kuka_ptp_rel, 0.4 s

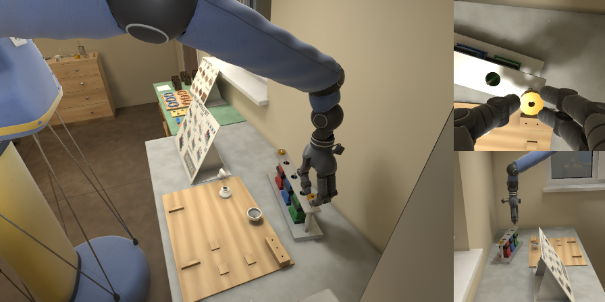R joints 96 44 -127 67 -61 15 -155, 890 -551 926, 0 -1 -100, 2 -100 1, 22, tips 0 -23 177, 15 22 178, -15 22 178. Torso joints 847. Base. Camera 462 -1011 1471, 27 79 -54, 94 -34 -4

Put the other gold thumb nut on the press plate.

PTP_REL {A1 -0.70, A2 -0.39, A3 0.00, A4 -0.77, A5 0.47, A6 0.10, A7 -0.12}
GRIP(7.6)
